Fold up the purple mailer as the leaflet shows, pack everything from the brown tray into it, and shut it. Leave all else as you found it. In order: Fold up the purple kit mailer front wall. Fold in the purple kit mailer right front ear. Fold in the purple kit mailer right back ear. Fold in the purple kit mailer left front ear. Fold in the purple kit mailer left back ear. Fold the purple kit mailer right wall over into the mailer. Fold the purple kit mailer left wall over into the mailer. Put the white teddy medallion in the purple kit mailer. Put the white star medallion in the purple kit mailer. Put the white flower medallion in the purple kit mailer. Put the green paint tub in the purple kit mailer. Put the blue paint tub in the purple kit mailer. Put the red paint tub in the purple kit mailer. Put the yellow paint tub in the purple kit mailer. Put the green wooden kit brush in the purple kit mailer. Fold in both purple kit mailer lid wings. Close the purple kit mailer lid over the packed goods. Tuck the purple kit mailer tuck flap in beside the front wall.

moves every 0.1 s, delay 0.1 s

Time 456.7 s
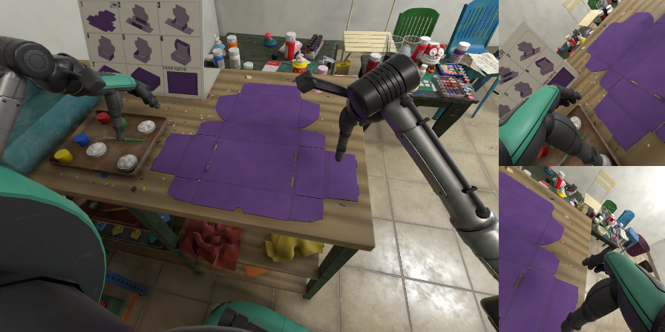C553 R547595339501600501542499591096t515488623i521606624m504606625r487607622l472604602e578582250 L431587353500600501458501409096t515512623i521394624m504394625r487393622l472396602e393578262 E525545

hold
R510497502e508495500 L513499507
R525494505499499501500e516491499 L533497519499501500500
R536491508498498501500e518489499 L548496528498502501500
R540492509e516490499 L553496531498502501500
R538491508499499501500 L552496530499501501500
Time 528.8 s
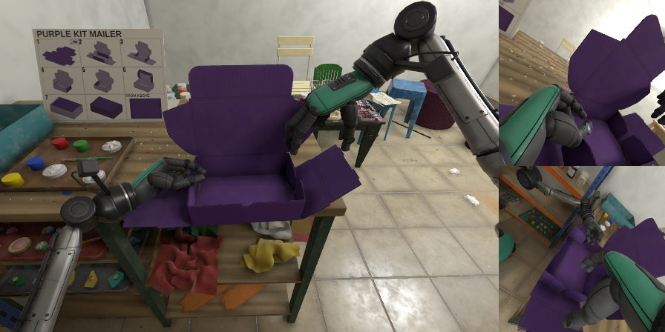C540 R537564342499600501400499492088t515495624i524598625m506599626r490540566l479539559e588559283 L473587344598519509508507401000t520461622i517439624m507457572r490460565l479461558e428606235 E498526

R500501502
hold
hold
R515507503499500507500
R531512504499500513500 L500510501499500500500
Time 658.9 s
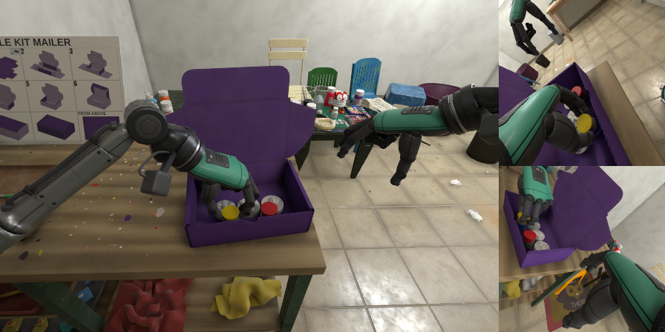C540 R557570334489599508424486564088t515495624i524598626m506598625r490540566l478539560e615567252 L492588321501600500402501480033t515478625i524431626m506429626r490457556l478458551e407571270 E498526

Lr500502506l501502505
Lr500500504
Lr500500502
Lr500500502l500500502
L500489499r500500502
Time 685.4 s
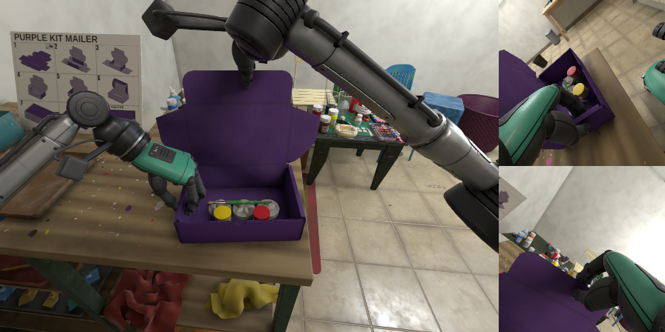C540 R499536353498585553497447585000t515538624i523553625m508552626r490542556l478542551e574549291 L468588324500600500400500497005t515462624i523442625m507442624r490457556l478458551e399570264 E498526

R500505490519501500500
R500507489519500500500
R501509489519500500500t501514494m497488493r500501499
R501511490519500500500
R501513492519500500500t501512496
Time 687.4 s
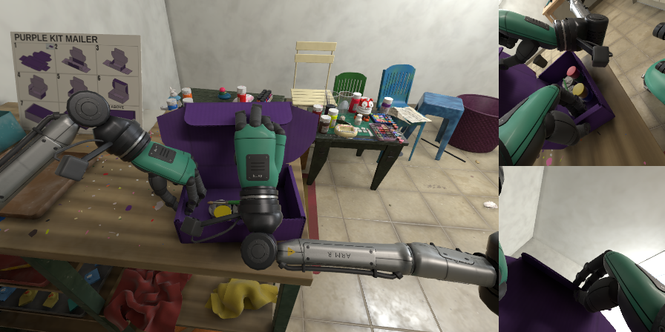C540 R499552343497500600500400500000t514537624i523552625m503552625r490543556l478542551e585569280 L468588324500600500400500497006t515462624i524442626m507442625r490457556l478458551e399570264 E498526

R504492501492501500500t500498500i500501499m499502500 L500498500t500501500i499498500m500498500
R508485502486500500500t500498500i500502499m499502500e511488501 L500496500t500501500i500498500m500498500
R514478502479499500500t500497500i500503500m500503500r500500501e518482500 L500493500t500502500i500497500m500497500
R525477502476495498500t501491500i501511500m501511499r500499502l500499501e534475491 L500488500t500509500i500493500m500492500r500500503l501502502
R536482503476489496500t501486500i500518500m503518499r500498506l501498505e550469478 L500484499t500515500i500488500m500487500r500501504l500501502
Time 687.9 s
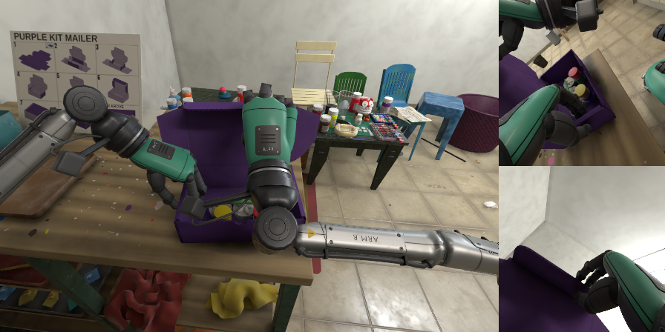C540 R502546343496520598499402520006t514535624i524556624m501556626r490543556l478542551e590565280 L468587324500600500400500497011t515464624i524439626m507439625r490457556l478458551e399569264 E498526

R546486503477484496500t501484501i500518501m502519500r500499504l500499504e563462461 L501480499t500516500i500487499m500486500r500502507l500502505
R551490503478481496500m503512501r500497504l500499503e564458446 L501478500t500511500m500492500
R551492503479480498500t500495500m503505500r500498504l501498503e555457439 L497477502498498498500i500495500r500500504
R548494502480480500500m502501500 L492479503496495497500r500500502l501500502
R540496501480483505500m501500500l501499502 L483482506492489494500t500501500r500500502
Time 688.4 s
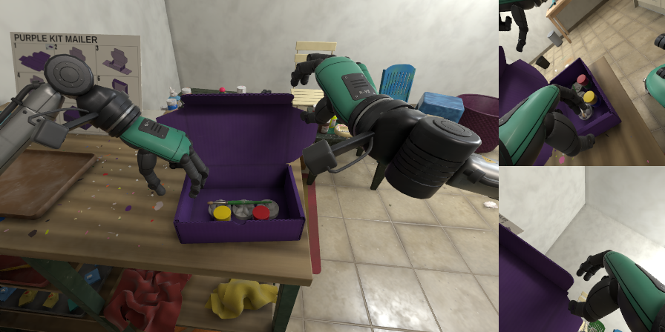C540 R523542344476557578481418554044t515517625i524576626m505577625r490539562l478539556e618546259 L468577325501600500400501496043t515482624i524424625m507424625r490459563l478461556e400566267 E498526

R533498501481486509500r500501501 L476484509489485491500l501500502
R527501501483489510500r500501501l500501501 L474487510488483489500r500501501l500500502
R523502501485491509500r500501501 L476489509488484490500r500501501
R521503500486492508500r500500501l500501501 L478490508489485491500
R520503501486492508500r500500501 L478490508489485491500
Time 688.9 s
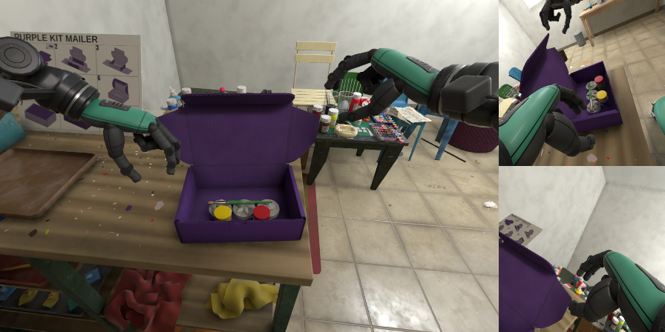C540 R540543344450573546474437573044t515517624i524576626m506577625r490540565l479539559e626537242 L457568328520596482406514468045t515483624i524423626m507424625r490460566l478461559e396565264 E498526

R520504501486492509500l500500501 L477490508489485491500
R520504500485491509500 L475489508488484491500
R523505499483489510500 L472489509487482489500
R524505499482489512500 L471488510486480488500
R522505501482491512500 L473488511486478487500e488497487
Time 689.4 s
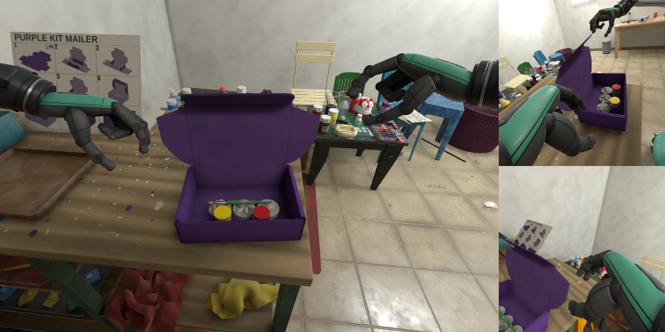C540 R551545343433573516471454584044t515517624i524576626m506577625r490540566l479539560e627537241 L444562332544585472424519438045t515483624i524423626m507424625r490460566l478461559e392564260 E498526

R515506503484495512500 L479490512487477487500
R505509506486503511500 L489494512489476488500
R497510509488511510500 L499498513491475489500
R492510510490515509500 L505499513493474489500
R491510510491517509500 L507499513494473489500
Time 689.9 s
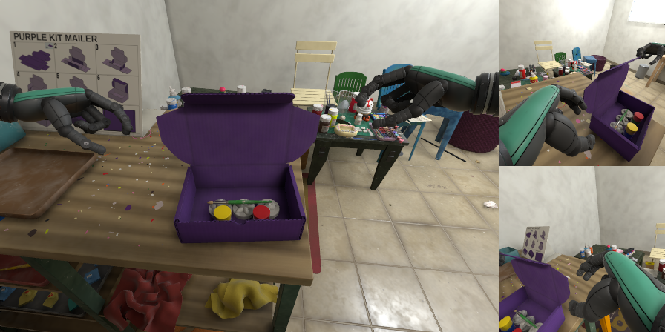C540 R554549345420560502482472594044t515517624i524576626m506577625r490540566l479539560e626539243 L439558339572567482461517409045t515483624i524423626m507424625r490460566l478461559e387564252 E498526

R490510510490517509500 L508500512494473489500
R489510510490517509500 L508500513494473489500
R489510511491517509500 L508500513493473489500
R489510511491517509500 L508500513493473489500
R489510510490517509500 L509501513494473489500
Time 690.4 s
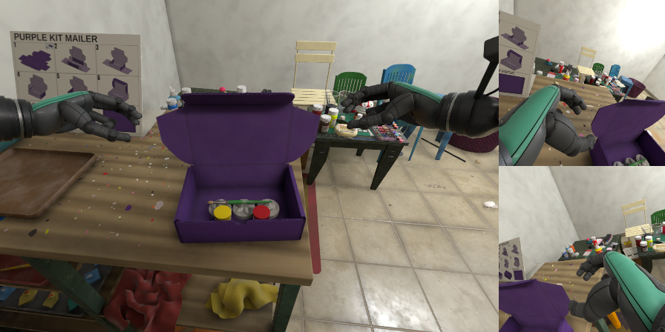C540 R549554351414548518514488598044t515517624i524576626m506577625r490540566l479539560e626538243 L443557347585551513510509401045t515483624i524423626m507424625r490460566l478461559e382565241 E498526

R490508509491515508500 L508500511495476490500
R495504506495509505500 L505499507497485493500e499497500
L502499503
R500500500500501501500
hold
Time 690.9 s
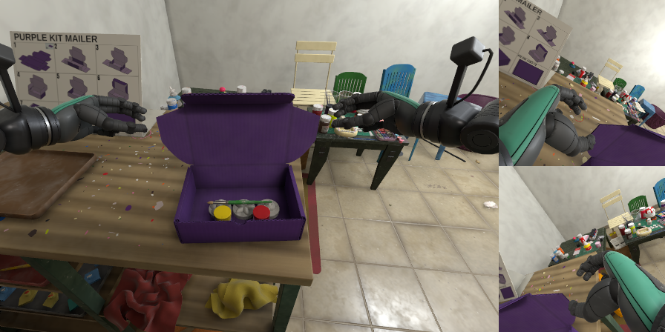C540 R545557355414543528531500595044t515517624i524576626m506577625r490540566l479539560e625538247 L446557352584542534537500407045t515483624i524423626m507424625r490460566l478461559e380563239 E498526

hold
R501499500
hold
R493499500 L507499500
R481499500 L518499500
R472500500 L526500500
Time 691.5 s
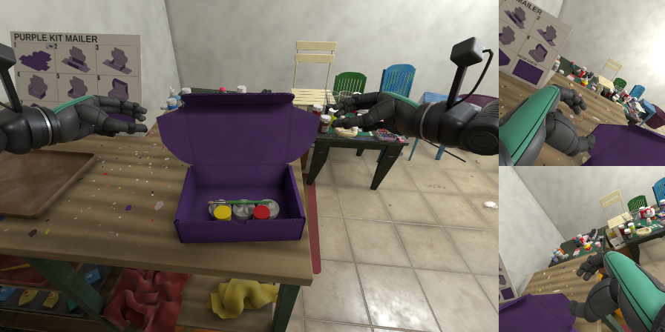C540 R545557355414542529531500595044t515517624i524576626m506577625r490540566l479539560e625538247 L447557352584542534537500407045t515483624i524423626m507424625r490460566l478461559e381563239 E498526

R470501500 L528500500500499500500
R478500499 L522499500
R490499499
L503500499
hold
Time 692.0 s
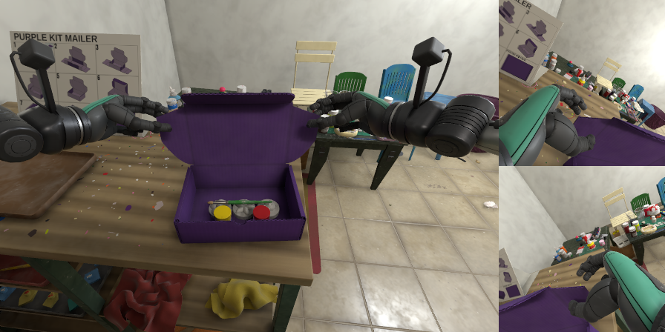C540 R533557355414542528531500595044t515517624i524576626m506577625r490540566l479539560e622540253 L458557352584542534538500407045t515483624i524423626m507424625r490460566l478461559e385568245 E498526

Ri500499500 Li500501500
Rt500505500i500494500m500495500 Lt500495500i500505500m499505500
Li500505500
Ri500494500m500495500 Li500505500m500505500
Rt500504500i500494500m500495500 Lt500496500i500505500m500505500
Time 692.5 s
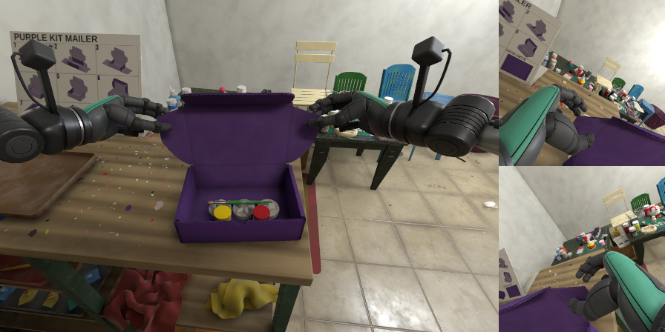C540 R533556355414542528531500595035t515521624i524571626m506572625r490540566l479539560e622540253 L458557352584542534538500407036t515479624i523427626m506428625r490460566l478461559e385568245 E498526

Ri500494500m500495500 Li500505500m500505500
Rt500504500i500494500m500495500 Lt500496500i500506500m500505500
Rt500504500i500494500m500495500 Lt500496500i500506500m500505500
Rt500504500i500494500m500495500 Lt500496500i500506500m500505500
Rt500504500i500494500m500495500 Lt500496500i500506500m500505500
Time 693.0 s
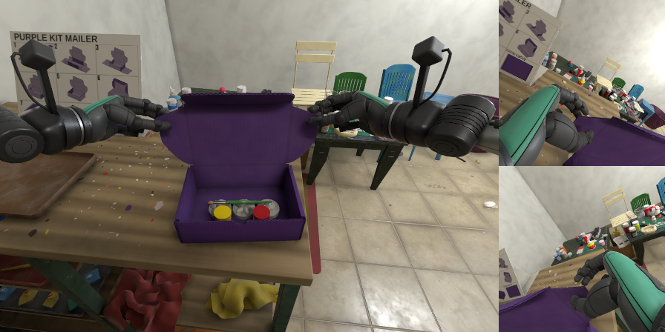C540 R533556355414542528531500595022t515526624i524562626m506565625r490540566l479539560e622540253 L458557352584542534538500407023t515474624i524436626m506436625r490460566l478461559e385568245 E498526

Rt500504500i500494500m500495500 Lt500496500i500506500m500505500
Rt500505500i500494500m500495500 Lt500496500i500506500m500505500
Rt500505500i500493500m500495500 Lt500495500i500506500m500505500
Rt500505500m500495500 Lt500495500i500506500m500505500
Rt500505500m500495500 Lt500495500i500506499m500505500
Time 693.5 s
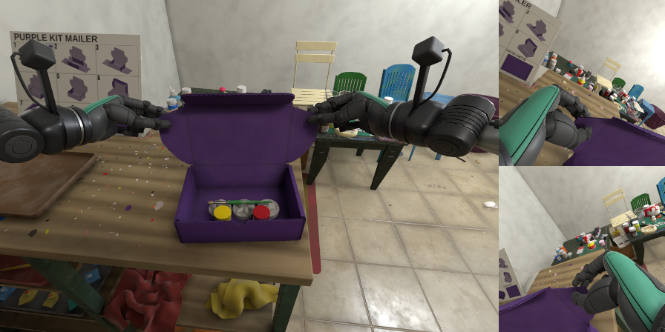C540 R533556355414542528531500595006t515533624i524553626m506557626r490540566l479539560e622540253 L458557352584542534538500407008t515467624i524445626m506443625r490460566l478461559e385568245 E498526

Rt500505500m500495500 Lt500495500i500504499m500505500
Rt500503499i499496499m500499499 Lt500495500m500504500
Rt501509496i498492497m500497497r500500498l500500498 Lt500498499m500501499
Rt501515494i497490496m500494496r500500497l501500497 Lt501492497i498505498m500504497r500499499l501500499
Rt502516494r500500497 Lt501486495i498508497m499507496r500500497l501500497
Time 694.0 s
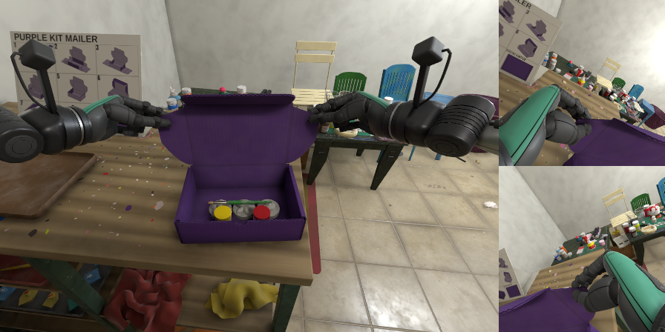C540 R533557355414542528531500595000t515536624i524550625m506553624r490540565l479539559e622540253 L458557352584542534538500407001t515464625i524448626m506447626r490460566l478461559e385568245 E498526

Ri497491496r500500497l501501497 Lt502483494i498509497m499508496
Rr500500497 Lr500500497
Rr500500497l500500498 Lm500508496r500500497l500500498
Rr500500497l500500498 Li497509496l500500498
Lr500500497l500499498
Rr500501497l500501498
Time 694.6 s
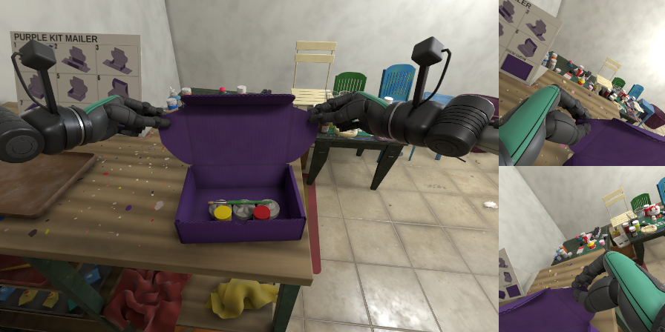C540 R533557355414542528531500595000t515537624i524549625m507552624r490540560l479540554e622540253 L458557352584542534538500407000t515462624i524450625m507448625r490460561l479460555e385568245 E498526

R499500497500504499500 L500500497500496500500r500499497l500499498
R498501493500511499500 L501500493500488501500
R498500490500517500500r499501499l500501499 L503499490500483501500
R497500489500519500500 L503499490500481500500r500499498l500499498
R495500490500519500500 L505499490500481499500
